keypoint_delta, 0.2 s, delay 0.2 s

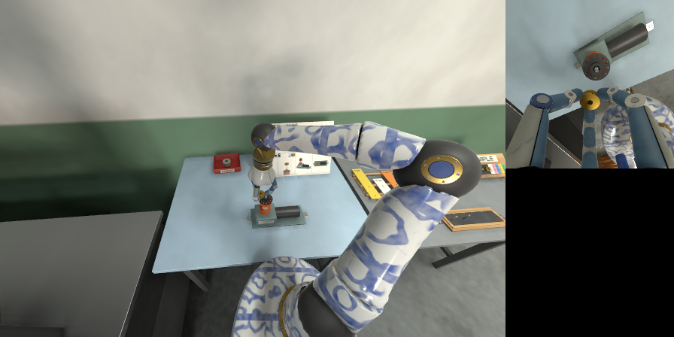R 29 515 378, -1 100 -1, 60 0 -80, 25, tips 0 -20 145, 18 10 145, -18 10 145. Base. Camera 744, 0 71 70, 100 0 0

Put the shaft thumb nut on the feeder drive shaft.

R524525525510501488495501514t500513494i482490490m518491490
